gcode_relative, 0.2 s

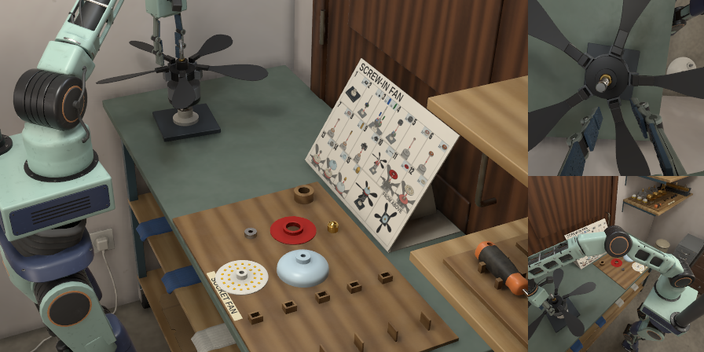R 476 467 198, -1 -1 -100, -98 -21 2, 53. Base. Camera -299 -1432 1122, 41 73 -54, 87 -49 -1

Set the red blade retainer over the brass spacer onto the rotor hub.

G91 G1 X0.0 Y0.0 Z0.0 A0.0 B0.0 C0.0 S61.4
